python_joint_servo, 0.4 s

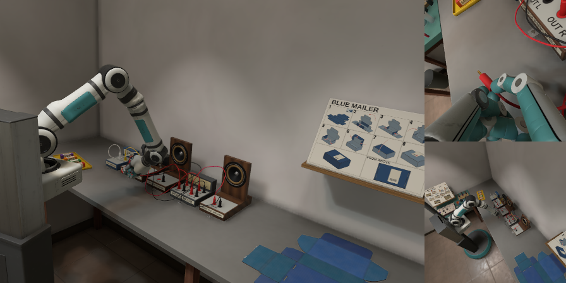R joints 33 46 107 57 63 27, 532 -82 107, 21 75 -63, -14 -61 -78, 22, tips 0 24 109, 6 -4 143, -16 -18 82, -7 6 143, -16 -5 147. Torso joints 704. Base. Camera -779 -924 787, 91 29 -30, 33 -94 9
arm.servo_j([0.573, 0.803, 1.869, 0.989, 1.101, 0.476])
arm.gripper.move(0.022)
arm.move_thumb(0.000, 0.024, 0.109)
arm.move_index(0.006, -0.004, 0.143)
arm.move_middle(-0.016, -0.018, 0.082)
arm.move_ring(-0.007, 0.006, 0.143)
arm.move_little(-0.016, -0.005, 0.147)
torso.move(0.704)
base.move(0.000, 0.000, 0.000)

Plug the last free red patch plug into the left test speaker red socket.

arm.servo_j([0.589, 0.690, 1.966, 1.105, 1.001, 0.161])
arm.gripper.move(0.020)
arm.move_thumb(0.000, 0.028, 0.100)
arm.move_index(-0.004, 0.002, 0.135)
arm.move_middle(-0.012, -0.017, 0.093)
arm.move_ring(0.003, -0.003, 0.134)
arm.move_little(-0.015, -0.005, 0.147)
